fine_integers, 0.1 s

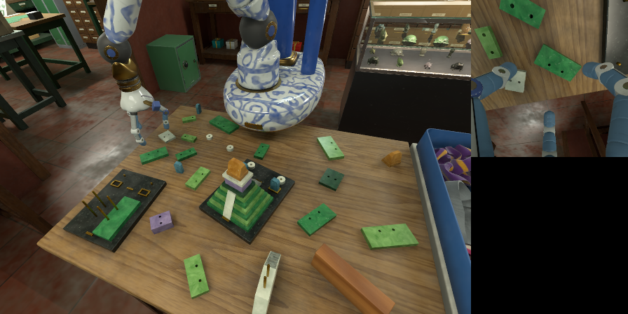R 353 -274 903, 0 0 -100, 73 -68 0, 92, tips 0 -54 147, 47 27 147, -47 27 147. Base. Camera 776 228 1318, -65 -31 -69, -37 93 -7
35268,-27423,90284,-28771,-12594,-5,9240,0,-5420,14682,4718,2740,14658,-4672,2675,14700,0,0,0

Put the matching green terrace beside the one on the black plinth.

29362,-28510,88163,-27428,-15135,52,9252,0,-5413,14685,4685,2727,14658,-4703,2691,14700,6,4,0
